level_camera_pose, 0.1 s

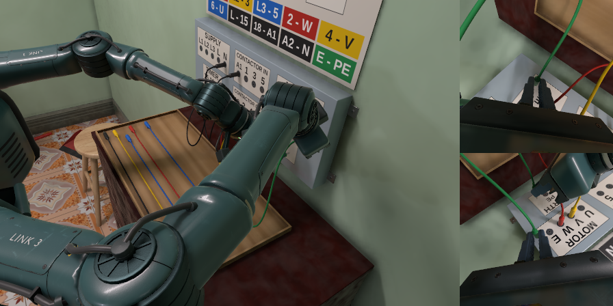R 174 367 537, 38 67 64, -48 -45 75, 11. L 134 468 604, 74 67 7, -48 45 75, 11. Base. Camera 1465, 3 62 79, 100 -5 0
R544592384538567564452455575011 L534617401574567507452545575011 B500500500

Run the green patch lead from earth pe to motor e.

R540592389538566564452455575000 L530617406574567507452545575000
